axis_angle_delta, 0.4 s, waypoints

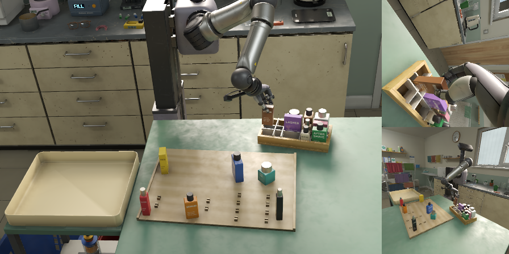R 314 -372 130, 42 -11 -90, 25 97 0, 16, tips 13 25 105, 21 53 106, 5 54 105, -8 34 52. Base. Camera 268 -1876 1102, -13 81 -57, 99 10 -8

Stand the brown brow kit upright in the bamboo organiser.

position: 0.5 0.5 -1.0; rotation: 0.27 -0.33 0.90 1.1; gripper: 0.2; thumb: 0.1 0.6 -0.1; index: -0.1 -0.4 -0.1; middle: 0.0 -0.2 0.0; ring: 0.0 0.0 0.0
base: 0.0 0.0 0.0
